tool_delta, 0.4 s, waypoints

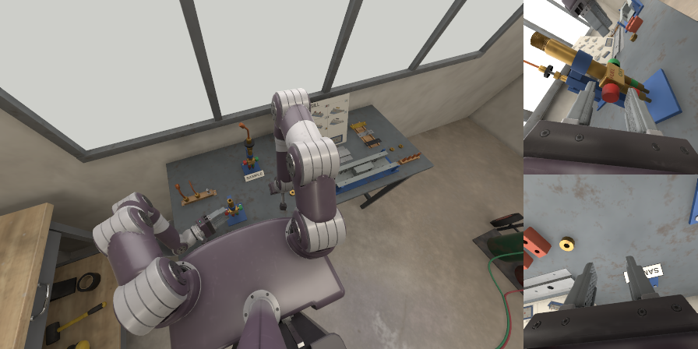R 75 794 373, -7 95 29, -97 0 -23, 45. L -175 830 266, 77 10 62, 14 94 -32, 45. Base. Camera 1726, 0 86 50, 100 0 0

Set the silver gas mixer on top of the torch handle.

L500501502500500500500 B500500500
